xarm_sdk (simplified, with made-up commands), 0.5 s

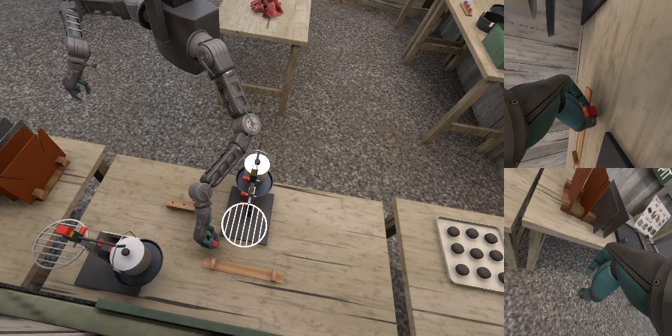R 463 -217 167, -12 -11 -99, 99 5 -12, 19, tips 15 23 124, 15 70 126, 6 43 74, -10 40 66. L 521 713 29, -13 66 -74, -98 -20 0, 7, tips 15 -30 124, 16 -60 125, 6 -44 66, -10 -41 58. Base. Camera 686 970 1063, -44 -31 -84, -66 75 7
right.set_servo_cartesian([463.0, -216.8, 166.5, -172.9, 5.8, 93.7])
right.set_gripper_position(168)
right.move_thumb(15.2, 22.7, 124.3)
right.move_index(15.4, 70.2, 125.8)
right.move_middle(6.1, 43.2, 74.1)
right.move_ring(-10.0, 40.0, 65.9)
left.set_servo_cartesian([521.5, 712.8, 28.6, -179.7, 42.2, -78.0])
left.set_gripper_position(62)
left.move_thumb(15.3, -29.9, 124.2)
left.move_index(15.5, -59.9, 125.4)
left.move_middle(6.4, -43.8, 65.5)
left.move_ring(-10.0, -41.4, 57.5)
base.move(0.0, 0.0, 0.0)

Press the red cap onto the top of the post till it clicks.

right.set_servo_cartesian([462.9, -216.6, 166.5, -172.9, 5.8, 93.7])
right.set_gripper_position(167)
right.move_thumb(15.0, 22.8, 124.3)
right.move_index(15.2, 69.9, 125.8)
right.move_middle(6.0, 43.2, 74.2)
right.move_ring(-10.0, 40.1, 65.5)
left.set_servo_cartesian([492.7, 676.7, 126.0, -174.3, 44.2, -86.4])
left.set_gripper_position(0)
left.move_thumb(17.2, -48.0, 118.7)
left.move_index(18.9, -42.0, 119.3)
left.move_middle(6.5, -44.8, 62.3)
left.move_ring(-10.0, -42.7, 55.9)
